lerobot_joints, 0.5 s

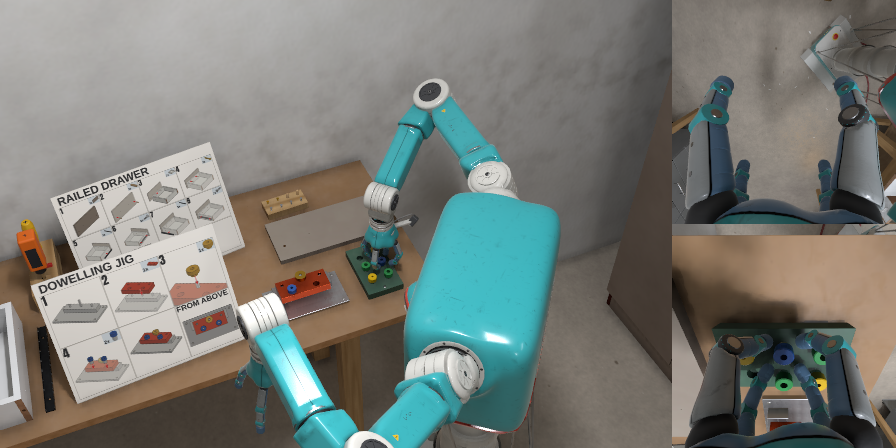R joints 76 73 -92 138 76 -69 -2, 305 -263 43, 0 0 -100, 10 100 0, 38, tips 0 -26 123, 26 0 123, 0 25 123, -25 0 123. L joints 147 100 -118 120 -56 99 -46, 310 371 347, 0 0 -100, 0 -100 0, 126, tips 0 73 123, 73 0 123, 0 -73 123, -73 0 123. Torso joints 432. Base. Camera -104 1069 1560, 26 -66 -70, -94 -32 -5
{"right_j1.pos": 76.4, "right_j2.pos": 73.2, "right_j3.pos": -91.9, "right_j4.pos": 137.6, "right_j5.pos": 75.7, "right_j6.pos": -69.4, "right_j7.pos": -2.2, "right_grip.pos": 30, "right_thumb_x.pos": 0.0, "right_thumb_y.pos": -25.5, "right_thumb_z.pos": 122.7, "right_index_x.pos": 25.8, "right_index_y.pos": 0.0, "right_index_z.pos": 122.9, "right_middle_x.pos": 0.0, "right_middle_y.pos": 25.5, "right_middle_z.pos": 122.9, "right_ring_x.pos": -25.5, "right_ring_y.pos": 0.0, "right_ring_z.pos": 122.7, "left_j1.pos": 147.5, "left_j2.pos": 99.5, "left_j3.pos": -117.5, "left_j4.pos": 120.2, "left_j5.pos": -56.1, "left_j6.pos": 98.9, "left_j7.pos": -46.2, "left_grip.pos": 100, "left_thumb_x.pos": 0.0, "left_thumb_y.pos": 72.7, "left_thumb_z.pos": 123.1, "left_index_x.pos": 72.8, "left_index_y.pos": 0.0, "left_index_z.pos": 123.1, "left_middle_x.pos": 0.0, "left_middle_y.pos": -72.8, "left_middle_z.pos": 123.1, "left_ring_x.pos": -72.8, "left_ring_y.pos": 0.0, "left_ring_z.pos": 123.1, "t1.pos": 431.7, "forward.pos": 0.0, "left.pos": 0.0, "turn_left.pos": 0.0}

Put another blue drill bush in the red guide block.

{"right_j1.pos": 76.2, "right_j2.pos": 73.1, "right_j3.pos": -92.0, "right_j4.pos": 137.4, "right_j5.pos": 75.4, "right_j6.pos": -69.3, "right_j7.pos": -2.2, "right_grip.pos": 22, "right_thumb_x.pos": 0.0, "right_thumb_y.pos": -19.7, "right_thumb_z.pos": 122.7, "right_index_x.pos": 20.3, "right_index_y.pos": 0.0, "right_index_z.pos": 122.9, "right_middle_x.pos": 0.0, "right_middle_y.pos": 20.0, "right_middle_z.pos": 122.9, "right_ring_x.pos": -20.3, "right_ring_y.pos": 0.0, "right_ring_z.pos": 122.7, "left_j1.pos": 147.5, "left_j2.pos": 99.5, "left_j3.pos": -117.6, "left_j4.pos": 120.2, "left_j5.pos": -56.1, "left_j6.pos": 98.9, "left_j7.pos": -46.2, "left_grip.pos": 100, "left_thumb_x.pos": 0.0, "left_thumb_y.pos": 72.7, "left_thumb_z.pos": 123.1, "left_index_x.pos": 72.8, "left_index_y.pos": 0.0, "left_index_z.pos": 123.1, "left_middle_x.pos": 0.0, "left_middle_y.pos": -72.8, "left_middle_z.pos": 123.1, "left_ring_x.pos": -72.8, "left_ring_y.pos": 0.0, "left_ring_z.pos": 123.1, "t1.pos": 431.8, "forward.pos": 0.0, "left.pos": 0.0, "turn_left.pos": 0.0}
